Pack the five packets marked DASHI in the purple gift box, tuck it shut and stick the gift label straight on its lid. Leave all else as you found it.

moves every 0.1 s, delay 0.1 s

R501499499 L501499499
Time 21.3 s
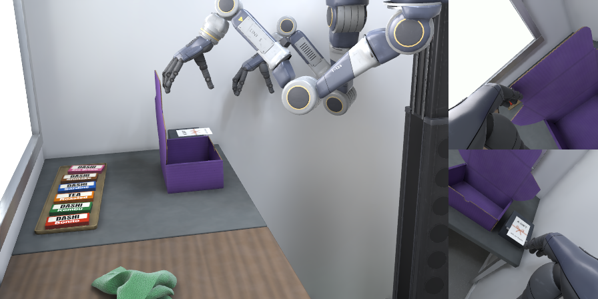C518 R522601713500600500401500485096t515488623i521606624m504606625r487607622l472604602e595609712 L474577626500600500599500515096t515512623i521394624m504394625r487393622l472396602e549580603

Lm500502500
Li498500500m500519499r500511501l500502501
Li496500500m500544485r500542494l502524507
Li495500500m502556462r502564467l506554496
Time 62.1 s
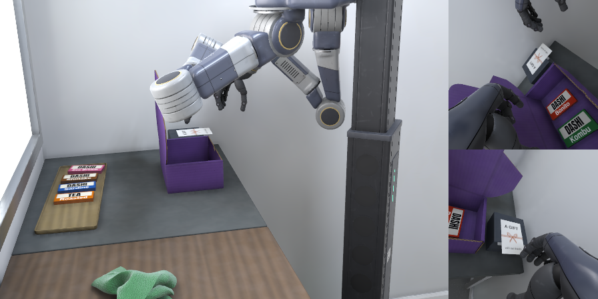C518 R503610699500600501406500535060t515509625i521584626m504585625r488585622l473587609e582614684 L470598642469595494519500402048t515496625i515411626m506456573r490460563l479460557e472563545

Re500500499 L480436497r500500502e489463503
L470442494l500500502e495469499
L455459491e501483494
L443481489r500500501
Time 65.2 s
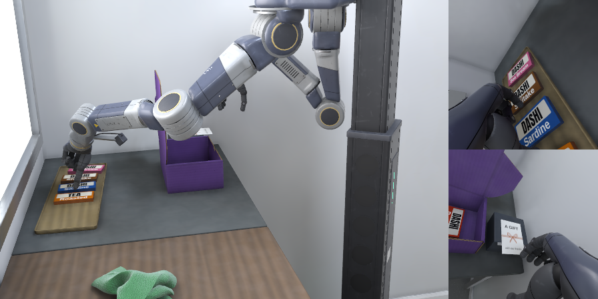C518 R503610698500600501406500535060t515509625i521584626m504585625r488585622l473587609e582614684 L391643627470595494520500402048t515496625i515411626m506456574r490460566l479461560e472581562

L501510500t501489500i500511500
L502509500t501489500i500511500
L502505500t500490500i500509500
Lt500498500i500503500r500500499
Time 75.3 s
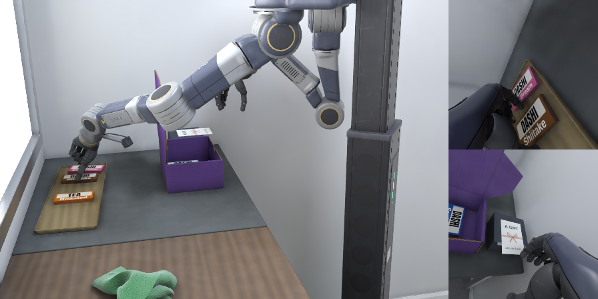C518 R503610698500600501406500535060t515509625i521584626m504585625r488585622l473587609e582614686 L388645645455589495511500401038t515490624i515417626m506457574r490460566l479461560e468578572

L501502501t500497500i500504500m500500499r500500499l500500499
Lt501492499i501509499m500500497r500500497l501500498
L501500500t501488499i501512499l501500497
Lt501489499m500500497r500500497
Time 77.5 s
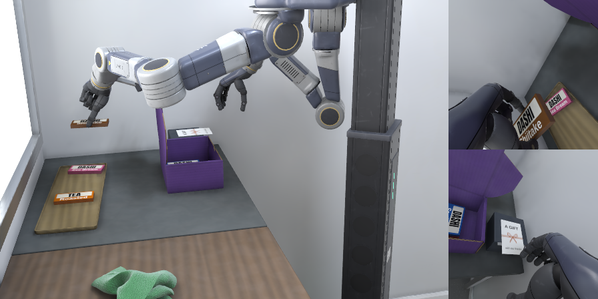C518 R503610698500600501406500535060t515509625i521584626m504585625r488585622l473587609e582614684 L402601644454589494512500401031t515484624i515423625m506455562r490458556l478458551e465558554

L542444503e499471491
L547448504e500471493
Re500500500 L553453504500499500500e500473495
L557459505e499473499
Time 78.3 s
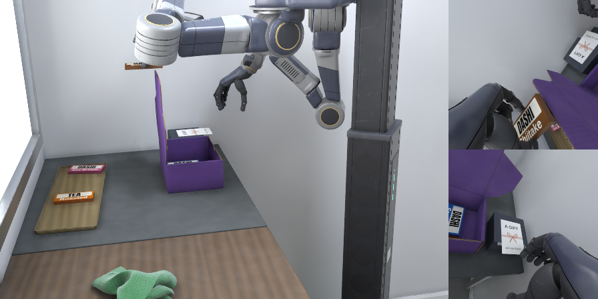C518 R503610698500600501406500535060t515509625i521584626m504585625r488585622l473587609e582614684 L446562647455589493515500401031t515484624i515423625m506455562r490458556l478458551e465534549

L558525503500499500500e492495520
L546544500500498500500e490509519
L530557498e492522515
L517564496500499499500e497534506
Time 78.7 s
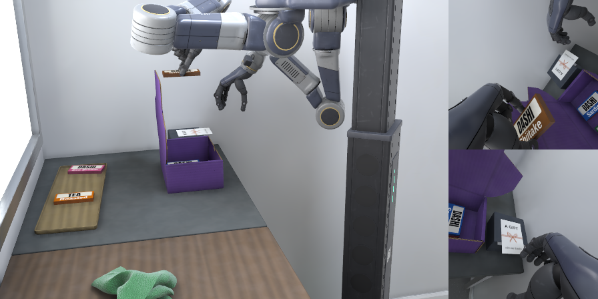C518 R503610699500600501406500535060t515509625i521584626m504585625r488585622l473587609e582614685 L471573648454589492517500401031t515484624i515423625m506455562r490458556l478458551e461532557

L507567494e502541498
L501567493e507541491
L496567492501499500500e512539486
L493566492e515536486
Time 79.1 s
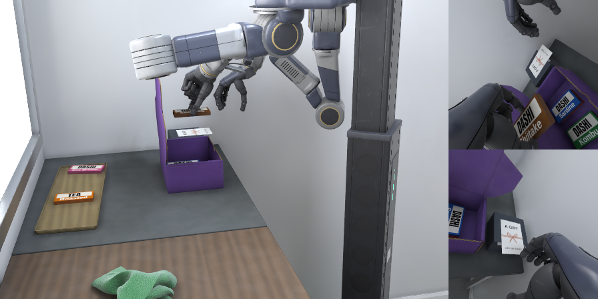C518 R503610699500600501406500535060t515509625i521584626m504585625r488585622l473587609e582614685 L475602646456589491518499402031t515484624i515423625m506455562r490458556l478458551e462548557

L491564493e515532488
L491560494
L494548495
L497534497
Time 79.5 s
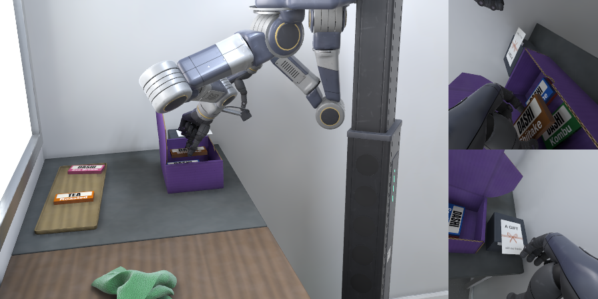C518 R503610698500600501406500535060t515509625i521584626m504585625r488585622l473587609e582614685 L471631643456589491519500402031t515484624i515423625m506455562r490458556l478458551e468564552

L498526498
L499521499
L500511500
hold
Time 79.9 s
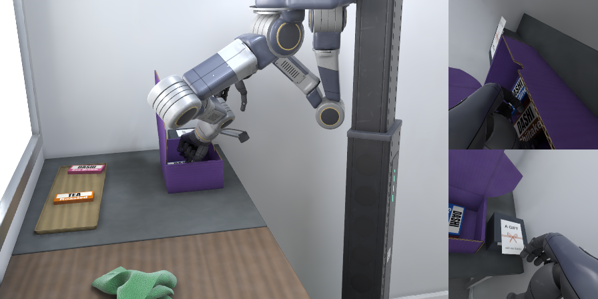C518 R503610698500600501406500535060t515509625i521584626m504585625r488585622l473587609e582614685 L469644642456589492519500402031t515484624i515423625m506455562r490458556l478458551e472571551

L501500499499500500500
hold
hold
Lt501491499i501509499r500499500
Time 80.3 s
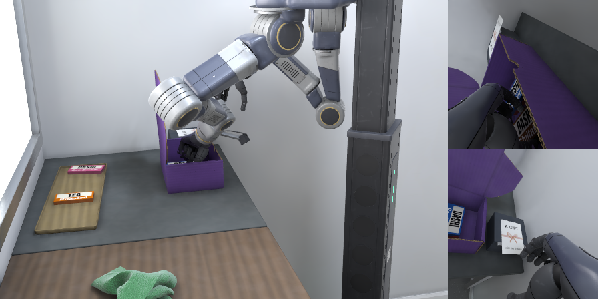C518 R503610699500600501406500535060t515509625i521584626m504585625r488585622l473587609e582614685 L470644642456589491519500402031t514484624i515423625m506455562r490458556l478458551e472571551

L501499500t500497500i500503500
L501498500t500501500i500499500r500501500
L500496500t500502500i500498500r500501500
L500487500t500503500i500497500e495491501
L501474501t500504500i500496500e491483501
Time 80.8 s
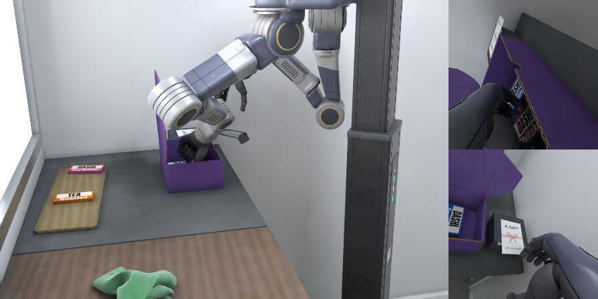C518 R503610699500600501406500535060t515509625i521584626m504585625r488585622l473587609e582614685 L469643642456589491519500402034t514486624i515421626m506455562r490458556l478458551e472571551

L500457503t500509500i500490500m500501505r500501502l500502504e488474502
Re500500500 L499443505m500502507r500501506l500501503e485465503
L498436507500501500500t501506500m500501508r500501505l501502506e484457507
L498434509m500500506e485452508
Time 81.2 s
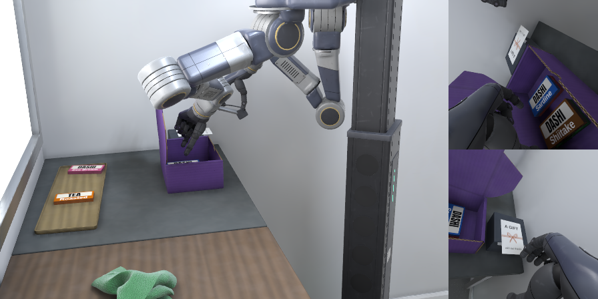C518 R503610698500600501406500535060t515509625i521584626m504585625r488585622l473587609e582614684 L469623644456589491519500402046t514494624i515411626m506456568r490459560l478460554e467560552

L496434511500502500500m500500505r500500502l500500503e489450507
L495435511500502500500r500500502l500500502e495450505
L493435510500502500500r500500502l500500502e501450503
L489436511500502500500r500500502e504458499
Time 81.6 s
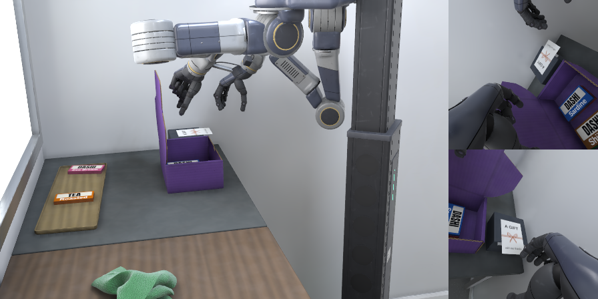C518 R503610699500600501406500535060t515509625i521584626m504585625r488585622l473587609e582614684 L466594648455589493516500401048t515496624i515410626m506457574r490460563l478460558e462538555

Re500500499 L482438512500503500500r500500502e504480498
L473443511500503500500r500500502l501500501e500500500
L458459509500503500500e497513501
Re500500502 L446479509500504500500e497514502
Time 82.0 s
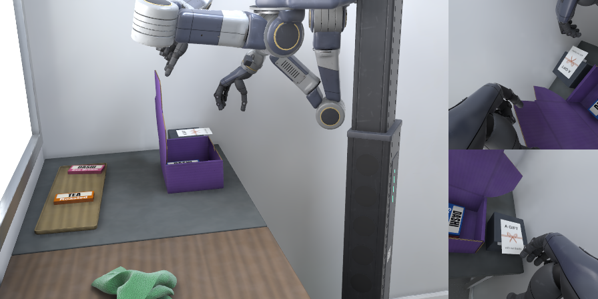C518 R503610699500600501406499535060t515509625i521584626m504585625r488585622l473587609e582614684 L456568653455589495511500401048t515496624i515410626m506457574r490460565l479461559e463527554

L440501507500504500500e497517502
L440518505500504500500e496523505
L443531504500504501500e496527506
L447539503501503501500e496528509
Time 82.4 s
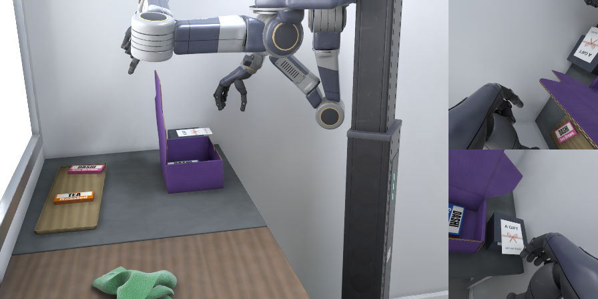C518 R503610699500600501406500535060t515509625i521584626m504585625r488585622l473587609e582614685 L429570656455589497506499400048t515496624i515410626m506457574r490460566l479461560e462535556

L452545503501502501500e496528513
L457549505500502501500
L463554506500503501500
L469559507500503501500
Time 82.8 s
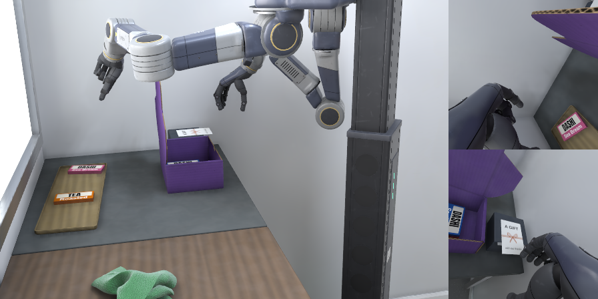C518 R503610698500600501406500535060t515509625i521584626m504585625r488585622l473587609e582614685 L408590659455589499502500400048t515496624i515410626m506457574r490460566l479461560e460547561

L475562507500502501500e501532523
Re500500501 L480563507500502501500e503530525
L484563508500502501500e505531527
L488562508500502501500e507531530
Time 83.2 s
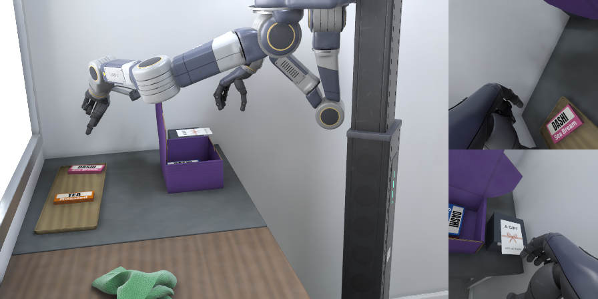C518 R503610698500600501406500535060t515509625i521584626m504585625r488585622l473587609e582614684 L396617661455590501499500400048t515496624i515410626m506457574r490460566l479461560e460561571

L493553506e508526527
Re500500503 L497541504e507520522
L500530502
L502522501
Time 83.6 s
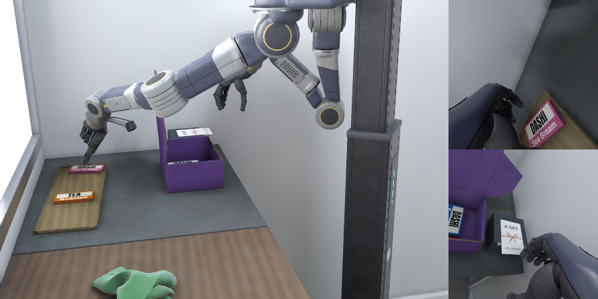C518 R503610699500600501406500535060t515509625i521584626m504585625r488585622l473587609e582614684 L392639664455589501498500400048t515496624i515410626m506457574r490460566l479461560e463572582

L502512501
hold
hold
hold
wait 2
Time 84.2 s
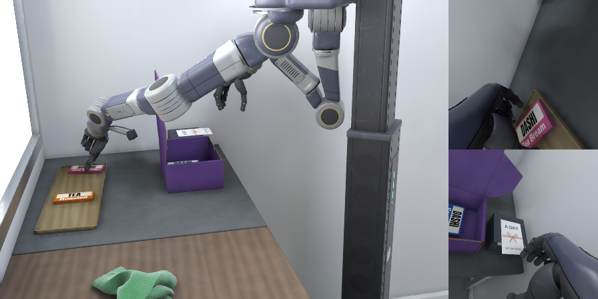C518 R503610699500600501406500535060t515509625i521584626m504585625r488585622l473587609e582614684 L392643664455589501498500400048t515496624i515410626m506457574r490460566l479461560e465575585

L501498500
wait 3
L502504500t500491500i500508500
L502510500t500488500i500511500
L502509500t500488500i500511500
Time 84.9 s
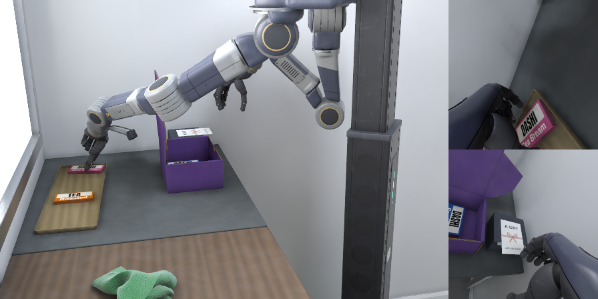C518 R503610699500600501406500535060t515509625i521584626m504585625r488585622l473587609e582614685 L392644664455589501498500400046t515495624i515412626m506457574r490460566l479461560e465576585

L501505499t499500500i500501500
L501502500t500496500i500505500m500500499r500500499l500500499
Lt501492499i501509499m500500497r500500497l500500497
Lt501488499i501512499
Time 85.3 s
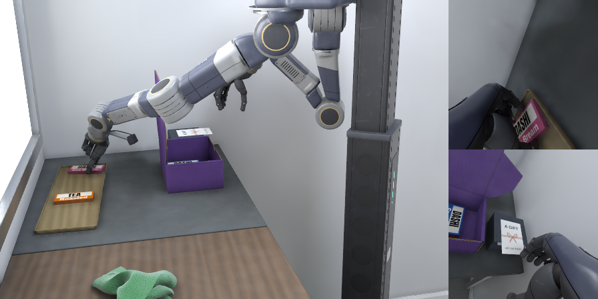C518 R503610699500600501406500535060t515509625i521584626m504585625r488585622l473587609e582614685 L392647664455589501498500400033t515487624i515420626m506457574r490460566l479461559e466577587

Lm500500497r500500497
Lt500487498i501512498m500500497r500500497l501500498
Lm500500497l501500498
L502497499m500500497r500500497l500500498
L502486499m500500497r500500497l500500498
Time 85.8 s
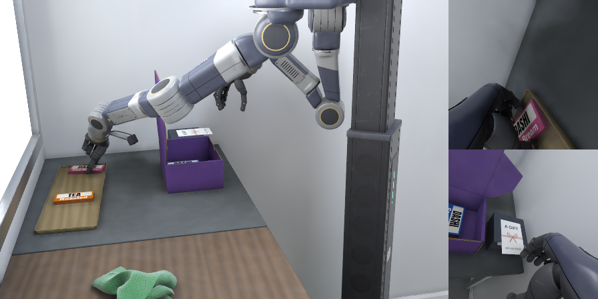C518 R503610699500600501406500535060t515509625i521584626m504585625r488585622l473587609e582614684 L392647664455589501498500400030t515484624i515423625m506456569r490460561l479460556e466577587

L502472499
L505454498m500500497r500499498l500499498e489478479
L510441497e488470473
L513435495500499500500e489467474
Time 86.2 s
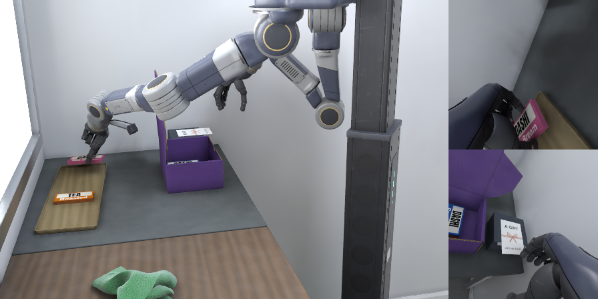C518 R503610699500600501406500535060t515509625i521584626m504585625r488585622l473587609e582614685 L393635664454589501497500400030t515484624i515423625m506456566r491460558l479460553e463572581

Re500500501 L516434496500498500500m500499498r499499499l500499498e492467477
L520435496500498499500e493467481
L523436497500498499500e495467484
L529438499500498500500r500499499e497467486
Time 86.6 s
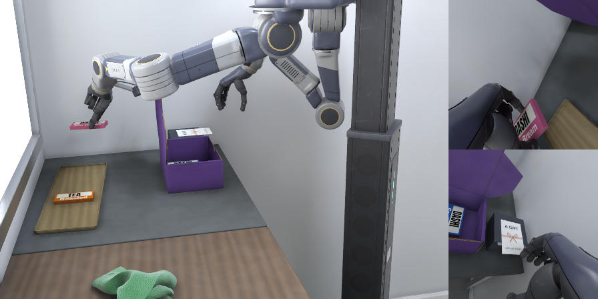C518 R503610698500600501406500535060t515509625i521584626m504585625r488585622l473587609e582614685 L400607662454589500500500400030t515484624i515423625m506456563r490458557l478459551e460557569

Re500500502 L535441500500498500500e499467488
L541446500500497499500e500468490
L547450501e501469493
L552455502500498500500
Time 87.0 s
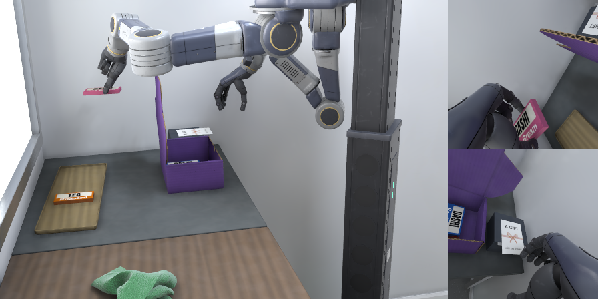C518 R503610698500600501406500535060t515509625i521584626m504585625r488585622l473587609e582614684 L414581662454589499503500400030t515484624i515423625m506455563r490458556l478459551e459543563

L556461504500497500500
L561469505500497499500e501473505
L565477505500497499500e500474509
Re500500500 L567489505500497500500e499477515
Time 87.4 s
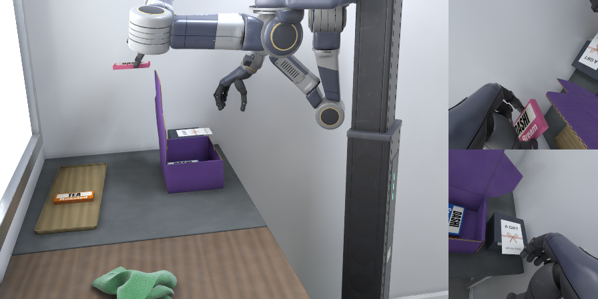C518 R503610698500600501406500535060t515509625i521584626m504585625r488585622l473587609e582614685 L439564662454589497507500400030t515484624i515423625m506455563r490458556l478459551e460530561

L566503504500497500500e498481521
L558523502500496499500
L548540500500496499500
L533554498500497499500
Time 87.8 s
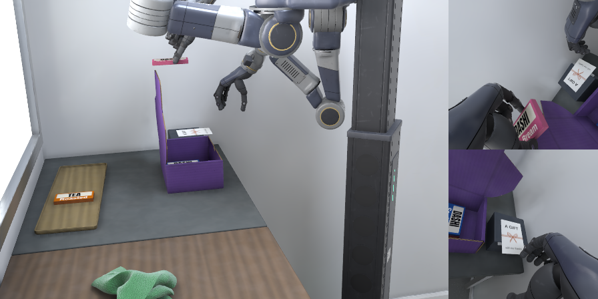C518 R503610698500600501406500535060t515509625i521584626m504585625r488585622l473587609e582614684 L466566664454589495512500401030t515484624i515423625m506455563r490458556l478459551e459523570

L519562497500498499500e493528518
Re500500502 L507566496500498499500e495534511
L500566496500498500500e498540504
L494566497500498500500e500542500
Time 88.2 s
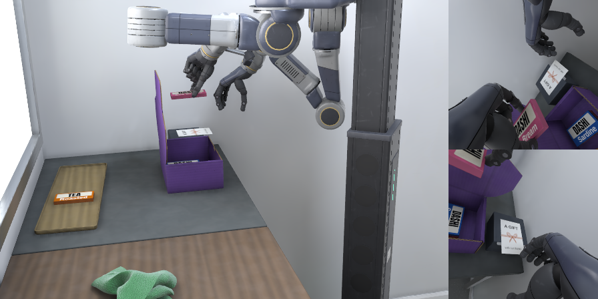C518 R503610699500600501406500535060t515509625i521584626m504585625r488585622l473587609e582614684 L475593663455589492516500401030t515484624i515423625m506455563r490458556l478459551e456534578

L490565498e503539497
L488563499500499501500e505538497
L489558499e506535496
L492546499e506527498
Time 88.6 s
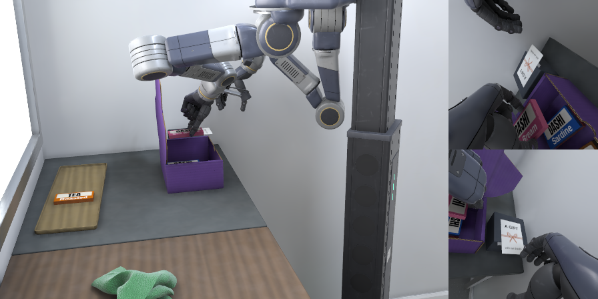C518 R503610699500600501406500535060t515509625i521584626m504585625r488585622l473587609e582614684 L471622662455589491519499402030t515484624i515423625m506455563r490458556l478459551e457552578

L495533500e505519499
L498525500e505515500
Re500500502 L500520500e504512500
L500511499
